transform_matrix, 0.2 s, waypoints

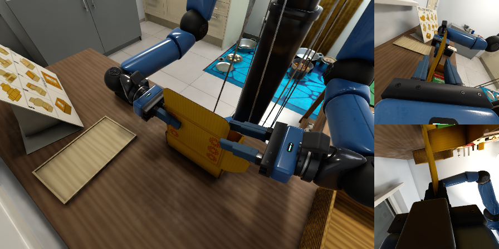R 495 -73 932, -6 98 -21, -100 -6 1, 11. L 505 76 1007, 8 -97 -21, -98 -12 18, 39. Base. Camera 736 126 1308, -51 -36 -78, -60 80 2
right matrix: 0.006 -0.998 -0.063 0.495 -0.211 -0.063 0.976 -0.073 -0.978 0.008 -0.211 0.932; gripper: 0.011
left matrix: 0.198 -0.977 0.081 0.505 -0.189 -0.119 -0.975 0.076 0.962 0.177 -0.208 1.007; gripper: 0.039
base: 0.000 0.000 0.000

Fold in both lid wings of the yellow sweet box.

right matrix: 0.015 -0.997 -0.070 0.491 -0.206 -0.072 0.976 -0.073 -0.978 0.000 -0.207 0.927; gripper: 0.000
left matrix: 0.127 -0.971 0.201 0.521 -0.185 -0.223 -0.957 0.119 0.975 0.085 -0.208 1.001; gripper: 0.052
